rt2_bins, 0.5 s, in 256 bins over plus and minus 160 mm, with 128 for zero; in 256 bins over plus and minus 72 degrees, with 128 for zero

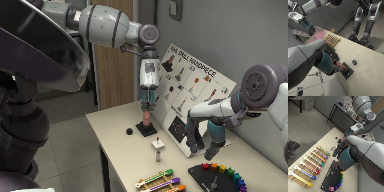R 543 -64 196, 1 -1 -100, 0 100 -1, 17, tips 21 39 153, 34 77 155, 9 77 154. L 609 285 120, 0 -1 -100, 43 90 -1, 15, tips 22 -39 153, 34 -75 154, 8 -74 155. Camera 155 -376 628, 48 72 -51, 84 -55 1

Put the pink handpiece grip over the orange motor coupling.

0 128 128 128 128 128 128 218 128 128 128 128 128 128 128 128 128 128 129 128 127 128 18 255 127 131 129 128 127 128 128 127 128
